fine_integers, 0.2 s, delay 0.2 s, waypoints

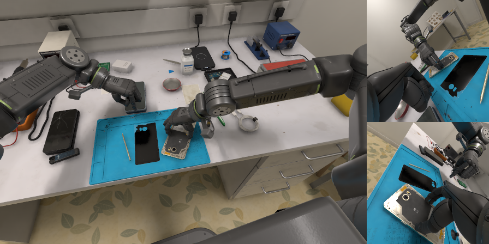R 432 -103 23, 0 1 -100, 56 83 1, 53, tips 13 7 105, 20 72 105, 6 74 106, -8 34 56, -18 33 50. L 542 16 72, -11 -25 -96, 38 88 -27, 0, tips 17 -37 67, 15 -39 104, 5 -36 62, -8 -34 55, -18 -32 50. Base. Head -17 52. Camera 125 -22 496, 59 -18 -79, -29 -96 0
43239,-10334,2321,9129,30047,95,5273,1306,748,10461,2024,7166,10517,580,7396,10628,-817,3369,5583,-1821,3265,5039,54170,1576,7193,-6219,-29883,4166,0,1731,-3691,6739,1459,-3927,10431,512,-3624,6245,-799,-3364,5532,-1817,-3221,5030,0,0,0,-2940,9104

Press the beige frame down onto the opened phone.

43119,-10326,2972,9155,30123,38,4812,1301,1429,10360,1924,6865,10517,521,7367,10469,-817,3369,5483,-1793,3285,4975,54170,1562,7170,-6326,-29856,4205,0,1731,-3702,6714,1422,-4033,10498,514,-3624,6238,-797,-3365,5523,-1916,-3236,5215,6,-12,-1,-2963,9091
